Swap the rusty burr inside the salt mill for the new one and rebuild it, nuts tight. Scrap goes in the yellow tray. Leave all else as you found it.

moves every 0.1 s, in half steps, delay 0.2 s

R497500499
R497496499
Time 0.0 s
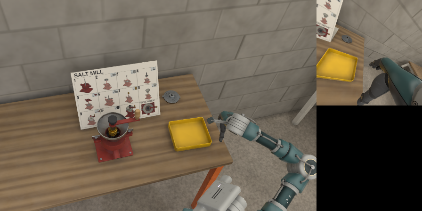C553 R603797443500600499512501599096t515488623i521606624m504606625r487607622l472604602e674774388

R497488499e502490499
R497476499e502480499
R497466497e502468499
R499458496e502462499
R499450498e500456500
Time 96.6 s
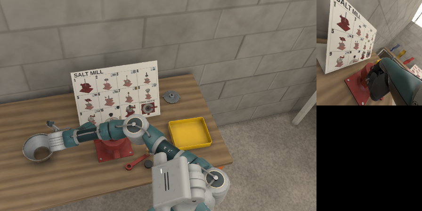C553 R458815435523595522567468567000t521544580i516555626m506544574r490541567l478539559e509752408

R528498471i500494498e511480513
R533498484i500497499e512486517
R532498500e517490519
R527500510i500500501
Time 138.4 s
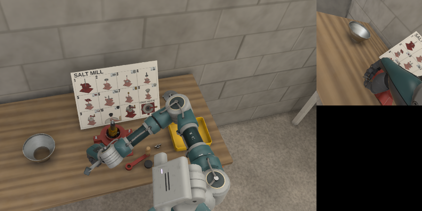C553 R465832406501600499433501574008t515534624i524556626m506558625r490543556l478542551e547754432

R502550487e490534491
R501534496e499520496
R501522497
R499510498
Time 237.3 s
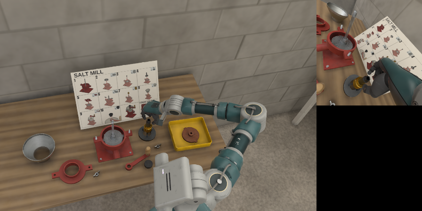C553 R523817463497600502414497551018t515523624i515570626m506543574r490540566l479539559e619743422

Rt500504500i501493500
Rt500504500i501493500
Rt500504500i500493500
Rt500504500i500498499
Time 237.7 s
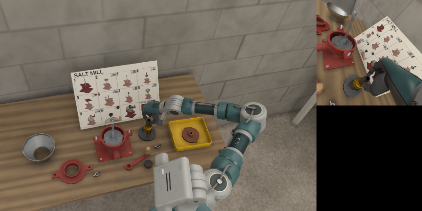C553 R523817463497600502414497551008t515529624i516561626m506543574r490540566l479539559e619743422

Rt500504500i500499499
Rt499500500i501497499
Rt501512496i503481494m500500498r500500499l500501499
Rt503526490i506468486m500500497r500500497l501501498
Rt505535483i508460478m500500497l501500497
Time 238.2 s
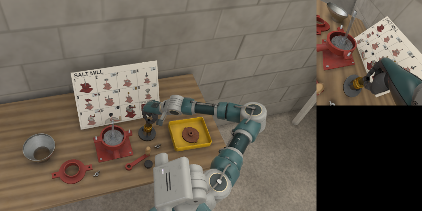C553 R523817463497600502414497551005t515532625i516561626m506544574r490540566l479539559e619743422

Rm500500497r500500497l501500497
Rt505536482m500500497r500500497
Rm500500497r500500497l500500498
Rm500500497r500500497l500500498
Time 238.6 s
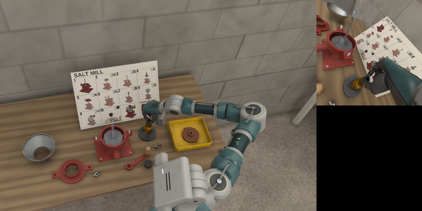C553 R523817463497600502414497551002t515533624i516558626m506544570r490540562l479539556e619743422

hold
R499498498t504534483m500500497r500501497l500501498
R499494498
R499490496t505534483m500500497l500501498
R499484496
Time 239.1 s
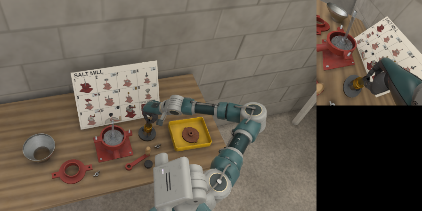C553 R523817463497600502414497551002t515534624i516558626m506544566r490540558l479540553e619743422

R499476496m500501498r500501499l500501499
R496466495
R494458496
R494446494m500500499r499501499
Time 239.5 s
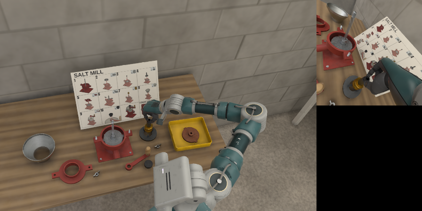C553 R523815463498600502414497552002t515534624i516558626m506545564r490541557l478541551e620743421

R494442494
R491438493
R490438491
R488434491500502500500
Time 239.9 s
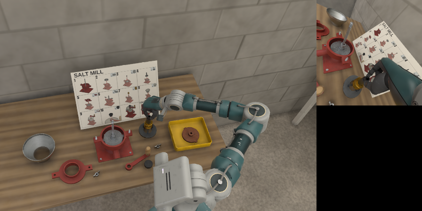C553 R522806462497600502414497552003t515534624i516558626m506545563r490542556l478541551e621742420

R488434491
R488432491500502500500
R490434491e494480502
R490434491e494478502
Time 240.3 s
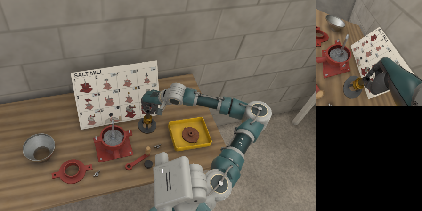C553 R520793461497600502415497552003t515534624i516558626m506545563r490542556l478541551e620739420

R490434491500502500500
R488434491
R489434493
R489434493
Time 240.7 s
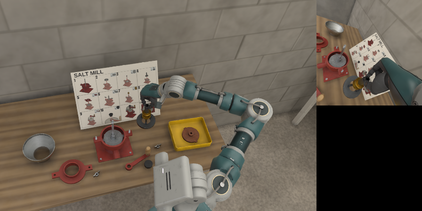C553 R518782460497600502415497553003t515534624i516558626m506545563r490542556l478541551e619736421

R490434491500502500500
R490432491
R488434489500502500500
R485434488e484470503
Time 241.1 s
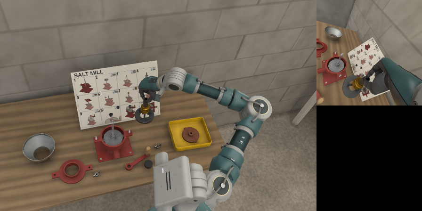C553 R516769459497600502416497554003t515534624i516558626m506545563r490542556l478541551e617732422

R481438488500502500500e480470505
R475440483500504500500
R465448478499506498500
R455456475502508499500
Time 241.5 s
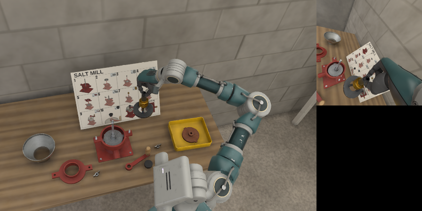C553 R512755457497600502417496555003t515534624i516558626m506545563r490542556l478541551e612726423

R445468468502508499500
R439478464500508500500
R431490460500510500500e445470513
R431500460500510500500e442468510
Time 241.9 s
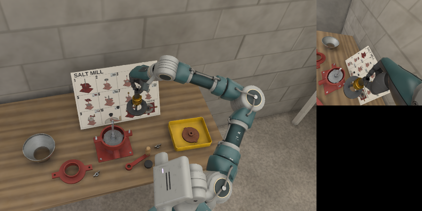C553 R503748452498600502420497560003t515534624i516558626m506545563r490542556l478541551e602720426

R434510464500510500500
R442518467501510502500
R455526473
R467532480500504500500
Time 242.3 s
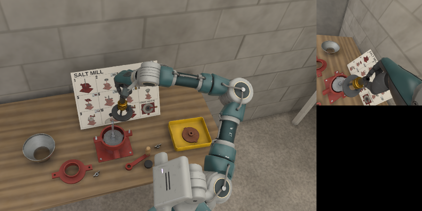C553 R490749446498600502424497565003t515534624i516558626m506545563r490542556l478541551e593715428

R480534486500504500500
R486534490
R493528492
R498522494
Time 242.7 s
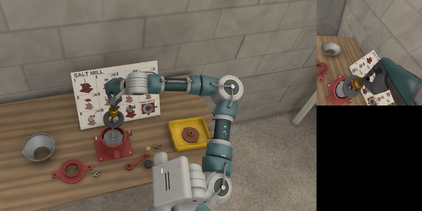C553 R482758442498600502427497568003t515534624i516558626m506545563r490542556l478541551e585716430

R501512496e500502500
R501504497
R499498496
hold
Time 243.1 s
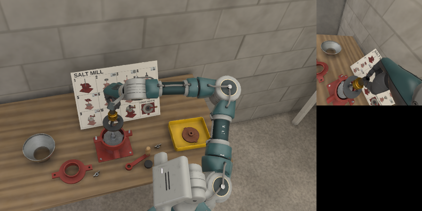C553 R482763441498600502427497568003t515534624i516558626m506545563r490542556l478541551e585717430

hold
hold
hold
hold
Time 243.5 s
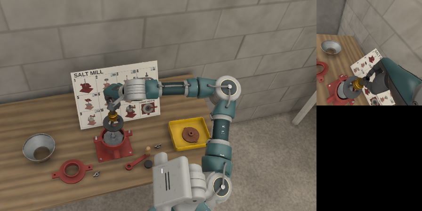C553 R482764441498600502427497568003t515534624i516558626m506545563r490542556l478541551e585717430

hold
hold
hold
hold
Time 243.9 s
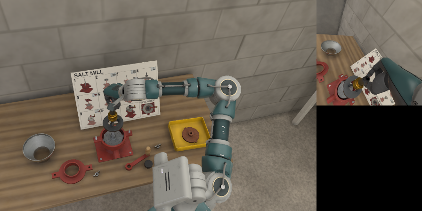C553 R482764441498600502427497568003t515534624i516558626m506545563r490542556l478541551e585717430

R499496496
R499498498
R499500498
R499500498
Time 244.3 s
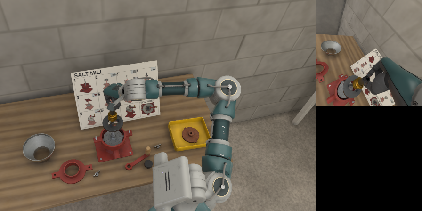C553 R482764441498600502427497568003t515534624i516558626m506545563r490542556l478541551e585717430

R499500498
R499502498
R499502498
R499502496
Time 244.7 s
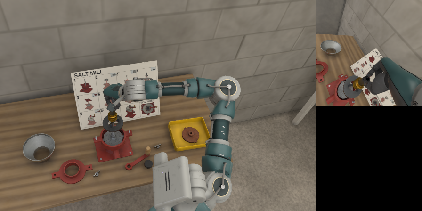C553 R481765442498600502427497568003t515534624i516558626m506545563r490542556l478541551e585718430

R501500496
R501498496
hold
R499496496
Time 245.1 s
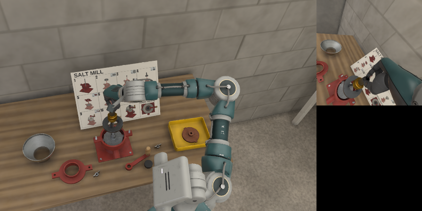C553 R481766442498600502427497568003t515534624i516558626m506545563r490542556l478541551e585718431

hold
hold
hold
R501494496
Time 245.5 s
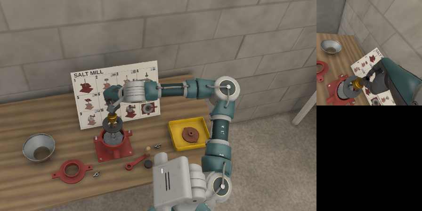C553 R481767442498600502427497568003t515534624i516558626m506545563r490542556l478541551e585719431

R501496496
hold
R501498497
hold
R499498496
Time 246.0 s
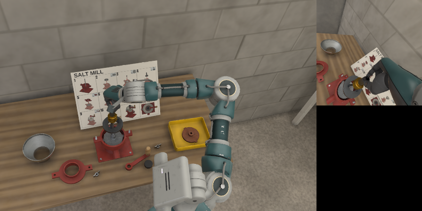C553 R481767442498600502427497568003t515534624i516558626m506545563r490542556l478541551e585719431

hold
hold
Rt506535482r500501500
hold
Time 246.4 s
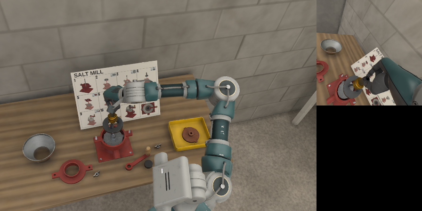C553 R481768442498600502427497568003t515534624i516558626m506545563r490542556l478541551e585719431

hold
R501498496
R501504496
R501516497
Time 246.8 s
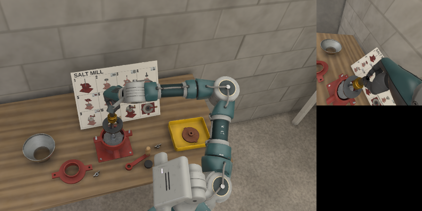C553 R481768442498600502427497568002t517534624i516558626m506545563r490543556l478541551e585719431

R501524497
R501534496
R499542496e493514505
R499548496t503534482e496518506
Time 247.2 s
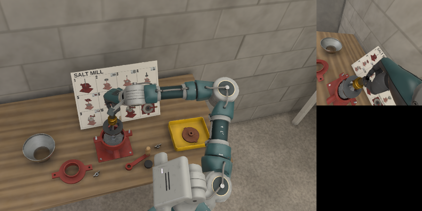C553 R481774442498600502427497568002t517534624i516558626m506545563r490543556l478541551e585722432

R499550496e496520506
R501550496e496524506
R499544496e498520505
R499538498e495518504
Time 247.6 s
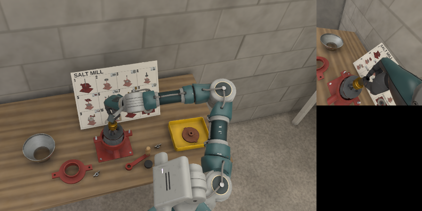C553 R481785442498600502427497568003t516533624i516557626m506545563r490543556l478541551e584726433

R499530496
R501520496t505536482i508464479
R501512496
R499506498
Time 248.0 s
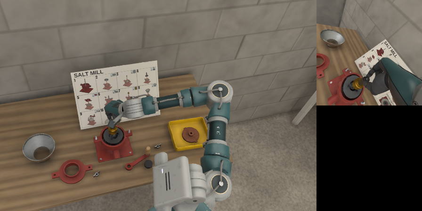C553 R481793442497600502427497568003t515533624i516557626m506545563r490543556l478541551e583729434

R499502498
hold
hold
R499500496t502520493i504480492
Rt499500500i500499500
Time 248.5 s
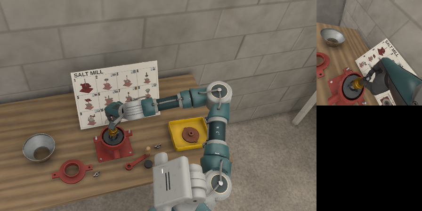C553 R481794442497600502427496568003t516533624i516557626m506545563r490543556l478541551e583730434

Rt500499500i498501500
Rt502498500i494502499
Rt503499499i498502499
Rt502499500i499502500
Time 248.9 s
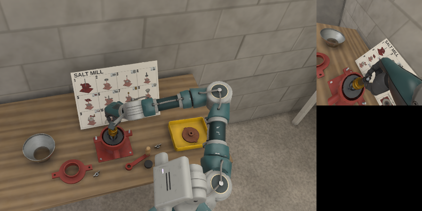C553 R481794442497600502427496568006t513531624i518558627m506545563r490543556l478541551e583730434

Rt502493500i499510500m500499504r500499502l500500502
Rt501489500i499513499r500498506l500499503
Rt500492500i499510499m500499508r500499505l501498506
Rt500499501i500504500m500500505
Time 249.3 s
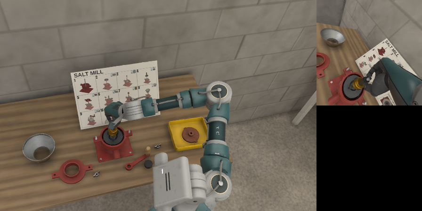C553 R481795442497600502427496568011t515527624i516562626m506545564r490542557l478541551e583730434

Rt499502500m500500506r500500502l500500503
Rm500500502r500500502l500500502
R501490497m500500502r500500502
R501472497m500500502r500500502
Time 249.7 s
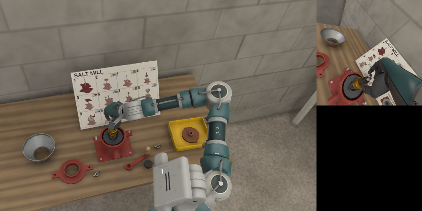C553 R481795442497600502427497568021t515522624i515572626m506543572r490541563l478540557e583730434

R499460496l501500501
R499464496r500500501
R499476496r500499501
R499488498
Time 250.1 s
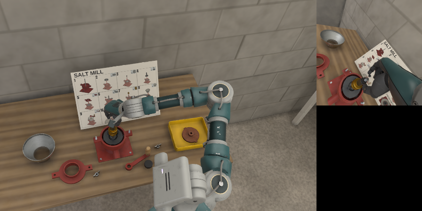C553 R481790442497600502427496568020t515522624i515572626m506543574r490541565l478539559e584728433

Rr500499501
hold
hold
Rt500499501i500501500m500500501
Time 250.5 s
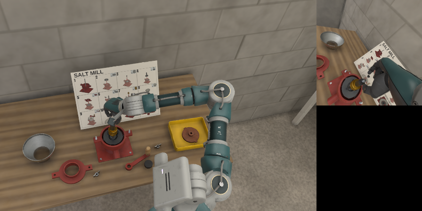C553 R481787442497600502427497568020t515522624i515572626m506543574r490540566l479539559e584727433

Rt500492502i501510502m499501512
Rt500480502i503521502m498513534
Rt500472499i507528498m499542546
Rt500474497i506522497m500554537
Ri505512497m502548516
Rm502527502
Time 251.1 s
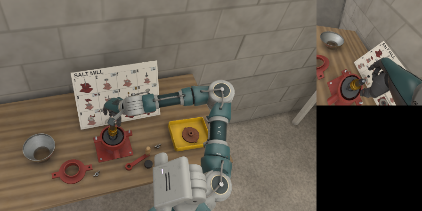C553 R481787442497600502427497568069t515499625i520597627m504568618r490540566l479539559e584727433

Rm501511499
hold
R492498490t500505501i500495501m500496500
R478498480497498503500t500509502e485492501
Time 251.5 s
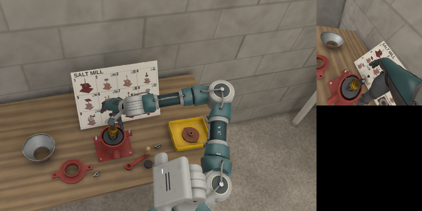C553 R481787442497600502427497568096t515488623i523605624m506605626r490540566l479539559e584727433

R458500466491494505500i500495501m500495500
R441504453488492508500t500504500i500496500m500495500
R431512441486490509500t500502500i500499500m500499500
R428522438487488511500t501514501i500493501m500494500r500501498l500500499
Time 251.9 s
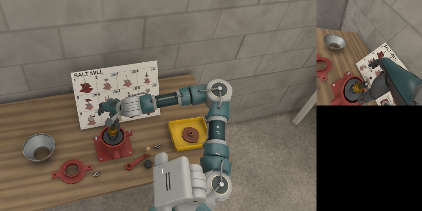C553 R477787438496600499425497567091t515495625i523600626m506602625r490540566l479539559e580726433

R428536440485488512500t500503500i500499500m500498500r500501500l500499500e442526503
R432550443484490510500t500497500r500500501l500500501
R437562448486492509500t500492499i500503499m500501500l500500501
R446574453490492508500
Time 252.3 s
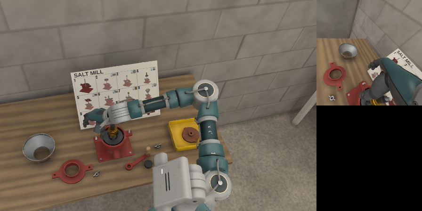C553 R460793425488598487420499560077t515503625i523595626m506596625r490541565l479539559e565732435

R451580458490492508500
R455584463490494508500e452556496
R456588465491494505500
R458588464491494505500
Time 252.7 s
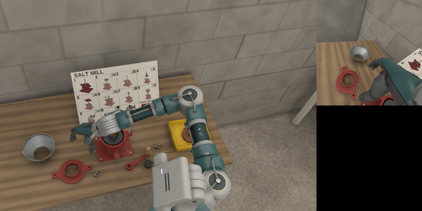C553 R449809415485596478417500555086t515496624i523597625m506597625r490540566l478539560e554743434

R460584465491494505500
R467572471493496505500
R478558480497498503500
R490542491e486528490
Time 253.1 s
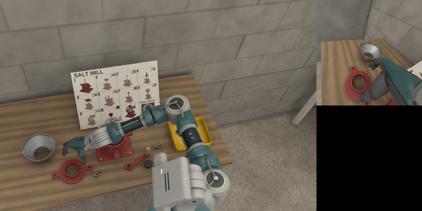C553 R440826408483594470414501551086t515496624i523597625m506597625r490540566l478539560e546756431

R499524496e494512496
hold
hold
R499498498500500500500
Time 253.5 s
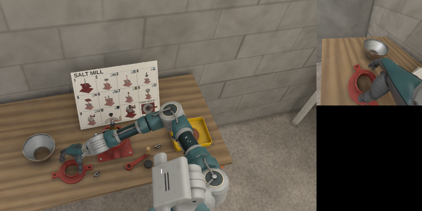C553 R438834406482593469414500551086t515496624i523597625m506597625r490540566l478539560e544760430

hold
hold
hold
hold
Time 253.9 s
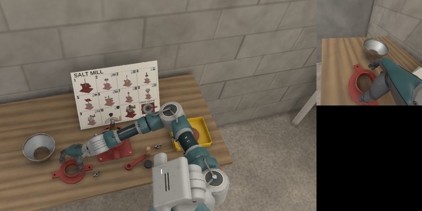C553 R438834406482593469414500551086t515496624i523597625m506597625r490540566l478539560e544760430

R501512496
R501526496501498502500
R502530495
R501524497
R501518497
R499514498
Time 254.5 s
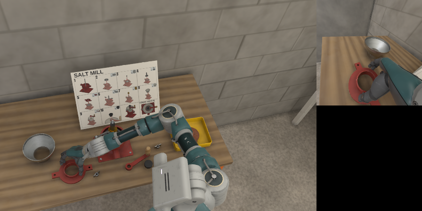C553 R438838406481593469414500550086t515496624i523597625m506597625r490540566l478539560e544763429

R499508498
hold
hold
Rt500503500i500497500m500498500
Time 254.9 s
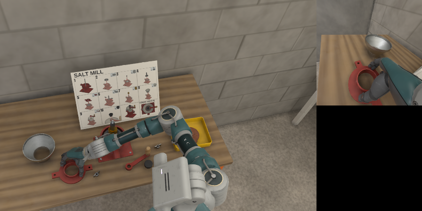C553 R438842406481593469414500550086t515496624i523597625m506597625r490540566l478539560e544765428

Rt500505500i500495500m500495500
Rt500505500i500495500
Rt500505500i500495500m500495500
Rt500505500i500495500m500495500
Rt500505500i500495500m500495500
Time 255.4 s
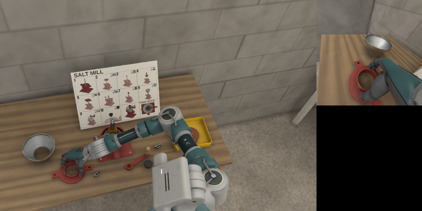C553 R438841406481593469414499550076t515501624i523592625m506592625r490540566l478539560e544765428

Rt500505500i500495500m500495500
Rt500501500i500499500m500499500
Rt500518499i500491500m500492499r500500498l500500499
Rt502535495i499483499m500484497r500500497l501500497
Rt503547489i499476498m499477495r500500497
Rr500500497l501501497
Rt503547488i498474497m500475495r500500497l501500497
